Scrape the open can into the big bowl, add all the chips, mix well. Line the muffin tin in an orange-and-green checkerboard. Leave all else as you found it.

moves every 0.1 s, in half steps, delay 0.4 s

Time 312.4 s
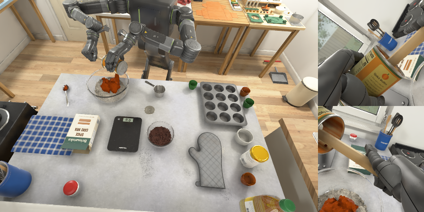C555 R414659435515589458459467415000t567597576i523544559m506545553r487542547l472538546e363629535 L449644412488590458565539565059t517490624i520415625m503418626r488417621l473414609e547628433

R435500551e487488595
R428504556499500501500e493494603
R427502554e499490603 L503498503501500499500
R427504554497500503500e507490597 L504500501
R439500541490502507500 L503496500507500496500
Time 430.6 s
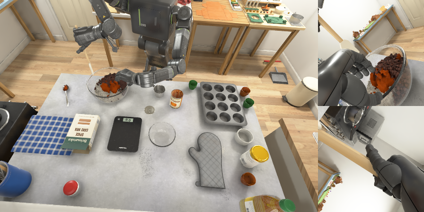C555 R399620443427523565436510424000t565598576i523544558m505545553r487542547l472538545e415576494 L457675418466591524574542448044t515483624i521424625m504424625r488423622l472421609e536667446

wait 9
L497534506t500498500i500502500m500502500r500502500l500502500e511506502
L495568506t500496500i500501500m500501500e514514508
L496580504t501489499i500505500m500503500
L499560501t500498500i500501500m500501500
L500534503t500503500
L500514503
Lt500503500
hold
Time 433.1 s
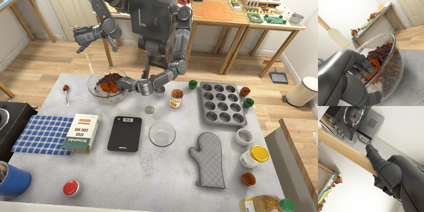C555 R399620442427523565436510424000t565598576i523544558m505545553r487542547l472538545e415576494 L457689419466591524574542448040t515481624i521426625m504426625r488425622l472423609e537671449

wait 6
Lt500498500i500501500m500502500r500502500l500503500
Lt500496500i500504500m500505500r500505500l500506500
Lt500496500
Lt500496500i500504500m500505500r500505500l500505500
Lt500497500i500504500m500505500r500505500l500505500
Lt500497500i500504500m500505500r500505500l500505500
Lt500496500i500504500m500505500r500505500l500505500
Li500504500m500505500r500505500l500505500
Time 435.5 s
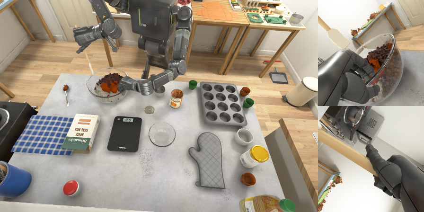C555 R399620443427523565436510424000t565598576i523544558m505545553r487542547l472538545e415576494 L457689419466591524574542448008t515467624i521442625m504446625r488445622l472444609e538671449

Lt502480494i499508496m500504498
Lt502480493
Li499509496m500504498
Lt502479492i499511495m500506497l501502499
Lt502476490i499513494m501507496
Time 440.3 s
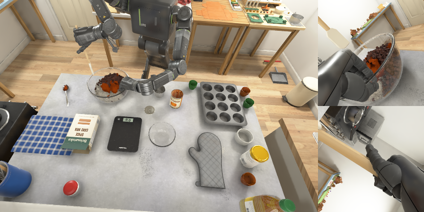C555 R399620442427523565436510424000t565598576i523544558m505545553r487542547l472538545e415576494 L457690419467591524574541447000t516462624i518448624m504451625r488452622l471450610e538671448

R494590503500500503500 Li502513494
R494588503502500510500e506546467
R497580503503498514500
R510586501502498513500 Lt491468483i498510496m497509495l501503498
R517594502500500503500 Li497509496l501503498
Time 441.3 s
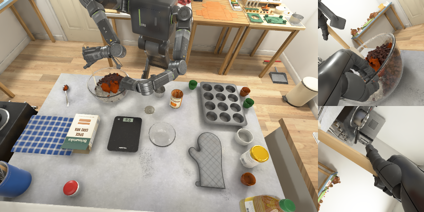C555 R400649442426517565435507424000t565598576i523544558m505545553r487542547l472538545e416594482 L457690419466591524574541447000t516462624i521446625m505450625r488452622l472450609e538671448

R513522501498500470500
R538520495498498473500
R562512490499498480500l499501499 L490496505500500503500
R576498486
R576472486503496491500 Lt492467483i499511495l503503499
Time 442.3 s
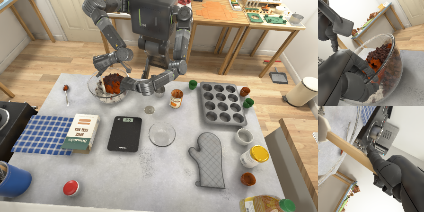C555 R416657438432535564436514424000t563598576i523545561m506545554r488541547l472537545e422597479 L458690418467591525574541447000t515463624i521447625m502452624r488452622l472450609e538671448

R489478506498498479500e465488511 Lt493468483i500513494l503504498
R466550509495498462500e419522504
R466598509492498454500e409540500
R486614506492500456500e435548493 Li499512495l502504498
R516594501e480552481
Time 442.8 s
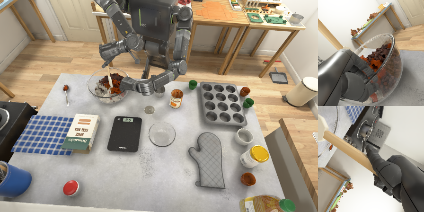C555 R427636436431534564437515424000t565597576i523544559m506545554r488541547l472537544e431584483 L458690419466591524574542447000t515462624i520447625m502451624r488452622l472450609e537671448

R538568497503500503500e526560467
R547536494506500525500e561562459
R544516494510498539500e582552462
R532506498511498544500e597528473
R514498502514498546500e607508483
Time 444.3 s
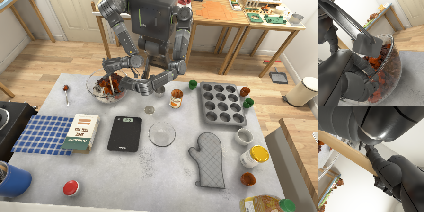C555 R421655437426519564436506424000t567597575i523543557m505545553r487542547l472539545e435594478 L456690419466591525574542447000t515462623i522445626m503451624r488452622l472450609e537671449

R409462447494502500500
R428512457495500509500 Li498515493l503504498
R464560483495498514500e484558476
R499590501496498513500e492570471
R514596508
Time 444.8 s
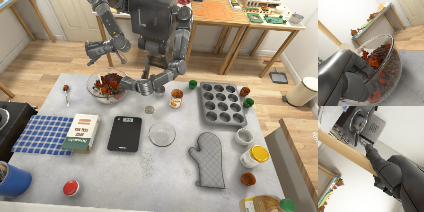C555 R403633435427524564436509424000t566597576i523543557m505545553r487542547l472539545e421585485 L457690419466591524574542447000t515462624i522445625m503451624r488452622l472451609e537671449

R517582508501498496500
R514564508504500487500
R513544510505500483500
R517534511506500479500
R520524511509500473500
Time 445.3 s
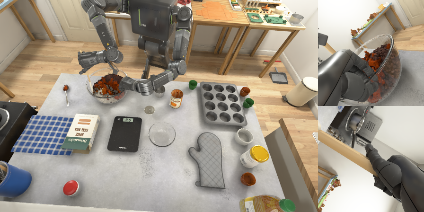C555 R398650431425520563436502424000t566597576i523543557m505545553r487542547l472539545e419599480 L457690419466591524574542447000t515462623i520446625m503451624r488452622l472451609e538671448

R532518513510500471500
R549514518511498474500
R566506524509498481500e517492497
R573494528
R573468528505498494500
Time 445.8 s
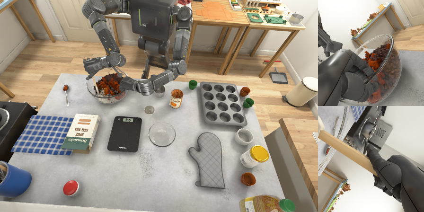C555 R402659433430530565436515424000t564598576i523544558m505545553r487542547l472538544e417601480 L457690419466591524574542447000t515462624i520446625m503451624r488452622l472451609e538671448

R566434526504498498500e540450507
R560404524501498501500e554422518
R557390524502498504500e566410529
R567398528502498504500e579416533
R586416534500498506500e599428532
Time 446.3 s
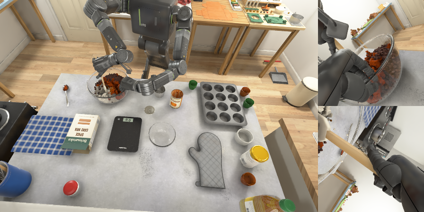C555 R416656437431532565437519425000t563599576i523545560m506545554r488541547l472537544e423597479 L457690419466591525574542447000t515462624i520446625m503451624r488452622l472451609e538671448

R592456534500500500500e591458523
R572514526503500491500e550500500
R540562516505500486500e505536477
R504592507504500487500e475560463 Lt493469484l502504498
R484596499501502496500e473570461
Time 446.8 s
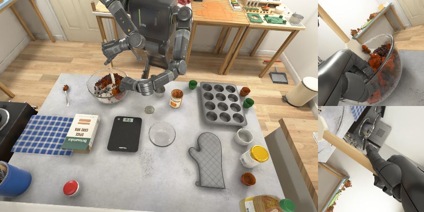C555 R434634443429528564437515424000t565598576i523544559m506545554r488541547l472538544e443578486 L457690419466591524574542447000t515462624i520446625m503451624r488452622l472451609e538671448

R482584499499502504500e488564469
R486562500496500513500
R487544502495500517500
R482530499494500521500e524528489
R472516495494500527500e529522492
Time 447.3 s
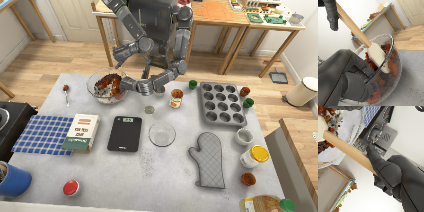C555 R440651445431532565438521424000t565598576i523544559m506545554r488541547l472538544e441590479 L457690419466591524574542447000t515462624i520446625m503451624r488452622l471451608e537671448

R457510490494500530500e522520494
R442508486497500527500e500524492
R429504482499496521500e474520492
R419492478502486518500e450510497
R416468476505478513500e427492508
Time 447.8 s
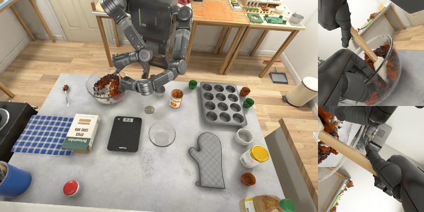C555 R436658443427526563436507423000t566597576i523543557m505545553r487542547l471538545e445595477 L457690419466591524574542447000t515462623i520445625m503451624r488452622l471452608e537671449

R422432478504474507500e410472522
R429402479503472503500e405454537 Li500517493m502511494l501502499
R434386479503472500500e414444548
R447402483503476500500 Li499516493m501509495l501502499
R471442492 Li496515494m497502499l502502499
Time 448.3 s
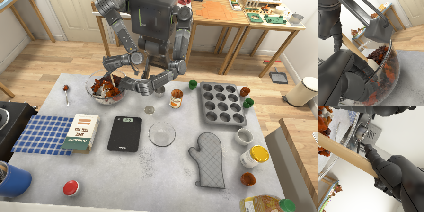C555 R420655437419521554445504416000t567596576i523542557m505544553r487542547l472539545e430593479 L456690419466591524574542448000t515461623i520445625m503451624r488452622l471452608e537671449

hold
R501496501499500504500 Li498516493m498505498
Li500517492m499509495
hold
Lm500510494
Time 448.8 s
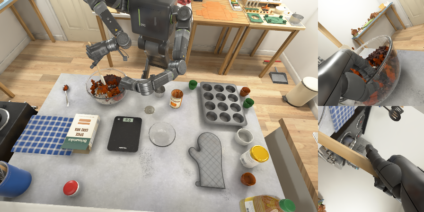C555 R407636433411522540461508408000t565598576i523543557m505544553r487542547l472539545e417583488 L457690419466591524574542448000t516461623i521445626m506450625r488452622l472452608e538671449

Li496514494m501510494
Lm502511493
Li497516493m503512493
Li499517492m502511493l501502499
Lm500508496
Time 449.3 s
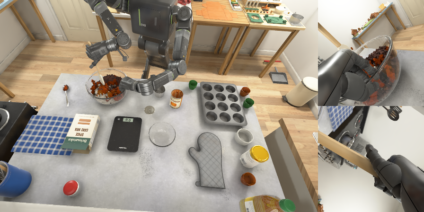C555 R407636432411521540461507408000t565598576i523543557m505544553r487542547l472539545e417583488 L457690419466591524575542448000t517462624i524445626m502452624r488452622l473452608e538671449

hold
Li498516493m499506497l502502500
Lm500508495
hold
R497498503499500499500
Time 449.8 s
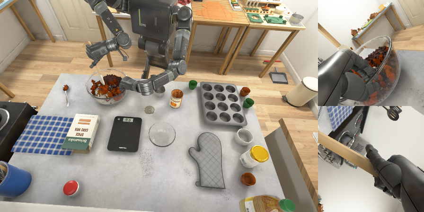C555 R408636432411521540461507408000t565598576i523543557m505544553r487542547l472539545e417583488 L457690419466591524574542448000t516462624i522445625m505451625r488452622l472453608e538671449

hold
hold
hold
hold
hold
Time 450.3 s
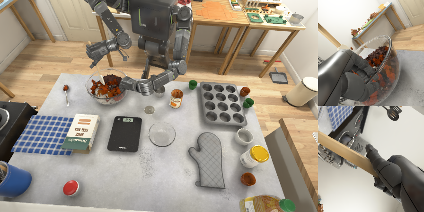C555 R408636432411521540461507408000t565598576i523543557m505544553r487542547l472539545e417583488 L457690419466591524574542448000t516462624i522445625m505451625r488452622l473453609e538671449

hold
hold
hold
hold
hold
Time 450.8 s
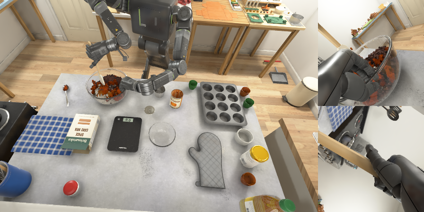C555 R408636432411521539461507408000t565598576i523543557m505544553r487542547l472539545e417583488 L457690419466591524574542448000t516462624i522445625m505451625r488452622l473453609e538671449

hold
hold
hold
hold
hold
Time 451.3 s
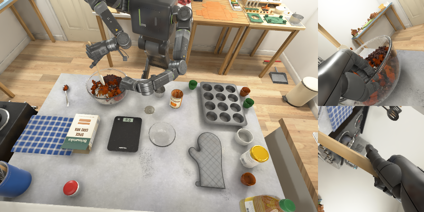C555 R408636432411521539461507408000t565598576i523543557m505544553r487542547l472539545e417583488 L457690419466591524574542448000t516462624i522445625m505451625r488452622l473453609e538671449

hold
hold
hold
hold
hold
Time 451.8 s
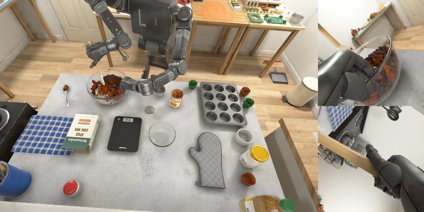C555 R408636432411521539461507408000t565598576i523543557m505544553r487542547l472539545e417583488 L457690419466591524574542448000t516462624i522445625m505451625r488452622l473453609e538671449

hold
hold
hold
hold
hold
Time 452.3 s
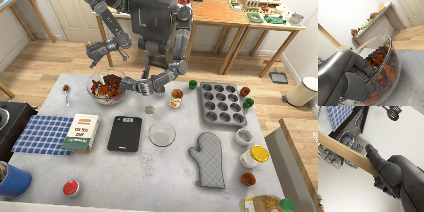C555 R408636432411521539461507408000t565598576i523543557m505544553r487542547l472539545e417583488 L457690419466591524574542448000t516462624i522445625m505451625r488452622l473453609e538671449

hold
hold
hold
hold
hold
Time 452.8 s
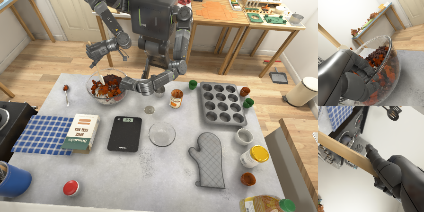C555 R408636432411521539461507408000t565598576i523543557m505544553r487542547l472539545e417583488 L457690419466591524574542448000t516462624i522445625m505451625r488452622l473453609e538671449

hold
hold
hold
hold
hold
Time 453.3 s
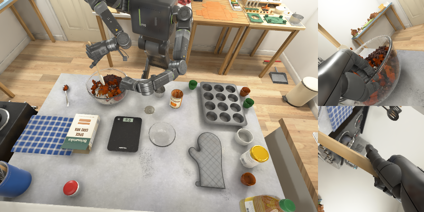C555 R408636432411521539461507408000t565598576i523543557m505544553r487542547l472539545e417583488 L457690419466591524574542448000t516462624i522445625m505451625r488452622l473453609e538671449

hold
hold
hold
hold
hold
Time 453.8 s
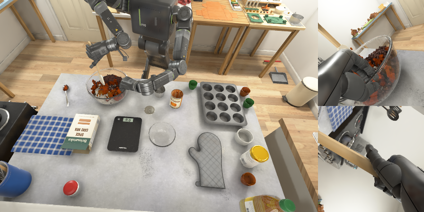C555 R408636432411521539461507408000t565598576i523543557m505544553r487542547l472539545e417583488 L457690419466591524574542448000t516462624i522445625m505451625r488452622l473453609e538671449

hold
Li497517493m500509495l503502499
hold
hold
Li501517492m502511493l501502498
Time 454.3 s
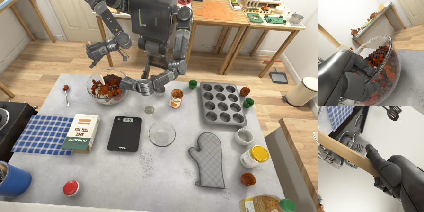C555 R408636432411521539461507408000t565598576i523543557m505544553r487542547l472539545e417583488 L457690419466591524574542448000t516462624i522445625m505451625r488452622l473453609e538671449

hold
Lt494470485i502517492m502512492l500502499
hold
hold
R485488472500494497500 Lt494469484m500508495
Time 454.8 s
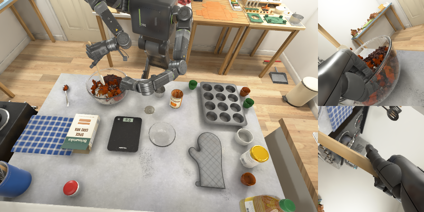C555 R408636432411521539461507408000t565598576i523543557m505544553r487542547l472539545e417583488 L457690419466591524574542447000t514462623i517446625m503451625r488452622l473452608e538671449

R473478441500486494500
R462472423500484494500e481518496
R462480423498484496500e473536491
R463512440493488502500e473556482
R469548463490494507500e478570477 Ll500501500
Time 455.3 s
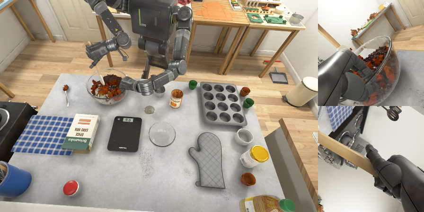C555 R406635429410522538463507407000t565598576i523543557m505544553r487542547l472539545e416584488 L457690419466591524574542448000t514462624i518446625m506450625r488452622l472452608e538671448

R486582489489498509500e485580472
R502594507
R509590517501498499500
R509572517508498494500
R508550515512500490500
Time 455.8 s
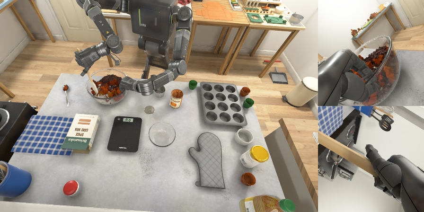C555 R398638413407523529471504404000t565598576i523543557m505544553r487542547l472539545e411597483 L457690419466591524574542448000t514462624i518446625m506450625r488452622l472452609e538671449

R510536518515500487500
R515524522519500482500
R521520528522498480500
R532514539523498481500e496490504
R543510551519498485500
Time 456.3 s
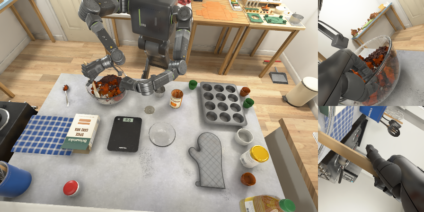C555 R400656416407524529472507404000t563598576i523543558m505544553r487542547l472539545e409606481 L457690419466591524574542448000t514462624i518446625m506450625r488452622l471452609e538671449

R550498558515498490500e504478504
R550482561e507466507
R547448558507498498500
R544416555501498501500 Lt495469484
R541396550500498503500e516426524
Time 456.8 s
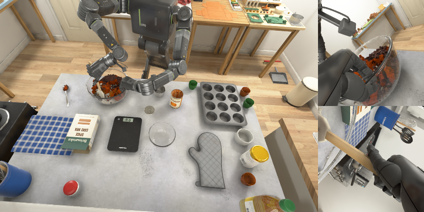C555 R407659423411531532473520406000t562599576i523545560m505545554r488541547l472537544e408604482 L457690419466591525574542448000t514462624i518446625m506450625r488452622l472452609e538671449

R541392550499500504500e533406532
R554410565497500503500e543414530
R566438579497500503500e549430524
R556492569503500497500e537468507 Lt496470484i502517492m499510494l501502498
R537542548510502493500e522506488
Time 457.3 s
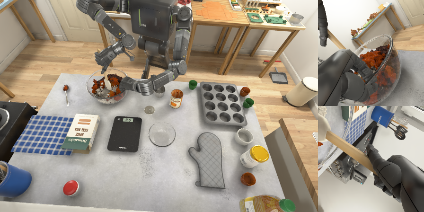C555 R418643435409529531474517405000t564598576i523545559m506545554r488541547l472537544e413587487 L457690419466591524574542447000t513462624i518447625m506450625r488452622l471451609e538671449

R510586515511502491500e506544470
R493600496507502493500e500558465
R486588489499500499500
R488572492492500506500
R489548495488500510500
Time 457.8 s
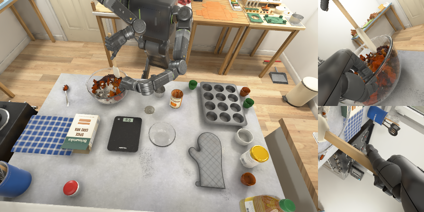C555 R431639449410530531474520405000t565598576i523544559m506545553r488541547l472537544e420582488 L457690419466591524574542447000t513462623i517447625m505450625r488452622l471451608e537671448

R486534492486500515500e512538478
R480518486482500519500e515526484 Lt497470485i503518491l501503499
R475512479479500522500e522520485
R465506467481500520500e512520490
R455502455484498517500l500501498e494526492
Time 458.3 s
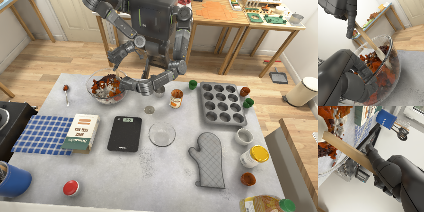C555 R428657446409529530473516405000t566597576i523544558m505545553r488542547l472538544e421593481 L457690419466591524574542448000t513462623i517447625m505450625r488452622l471451608e537671448

R445494445489488514500e473514502
R439476440493474513500e462494514
R440444441499466510500e451462534
R446410444503464506500e429458549
R452390446503464503500e414466559
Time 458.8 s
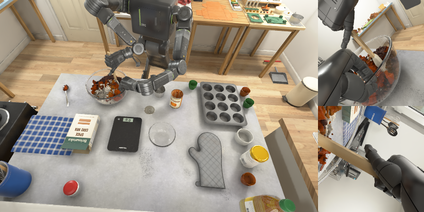C555 R422659438406523525474502403000t567596577i523542557m505544553r487542547l471539545e420596480 L457690419466591524574542448000t513462623i518446625m505450625r488452622l471452608e537671448

R459390447501464501500e422472559 Lt498470485m500511493l500502500
R476416441500470500500e459478538
R495446432501476499500e489490514 Lm501510494l499501500
R508468428500480497500e505502494 Lm503508495
R509478426500480497500e508510488
